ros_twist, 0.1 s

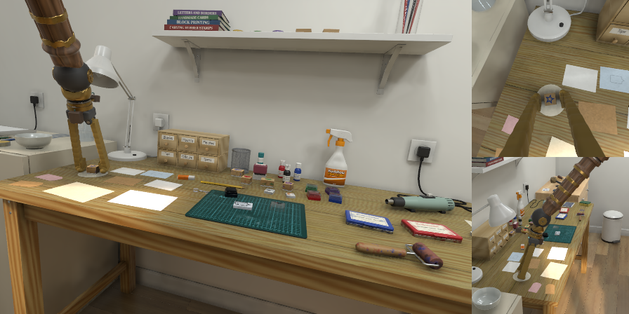R 913 389 29, 32 13 -94, 36 -93 0, 54. Camera 191 -308 282, 95 24 -20, 26 -96 8

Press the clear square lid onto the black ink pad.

twist: {linear: {x: -0.032, y: -0.012, z: 0.075}, angular: {x: 0.00, y: 0.00, z: 0.00}}
gripper: {position: 0.054}
